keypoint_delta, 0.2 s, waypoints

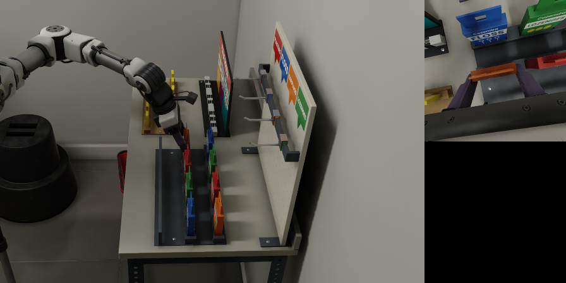R -26 898 1171, 42 91 3, 9 -1 -100, 65. Base. Camera 971, 4 61 79, 100 -6 0

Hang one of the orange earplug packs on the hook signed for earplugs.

R502444499502499496500501505 B500500500
